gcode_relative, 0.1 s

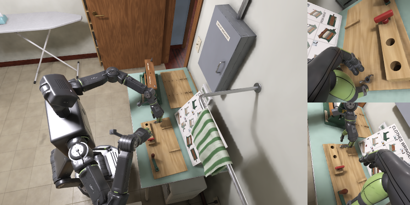R 341 -259 291, 1 0 -100, 82 57 1, 96, tips 15 -12 123, 21 106 124, 4 106 125, -13 107 122, -28 104 102. L 546 -52 52, 0 0 -100, -19 98 0, 28, tips 15 -25 124, 23 -68 125, 6 -68 125, -10 -40 66, -21 -39 60. Base. Camera 216 -642 1212, 27 52 -81, 91 -42 3

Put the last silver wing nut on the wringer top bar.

T2 G91 G1 X0.2 Y-0.2 Z-8.6 A0.0 B0.0 C0.0 S28.1
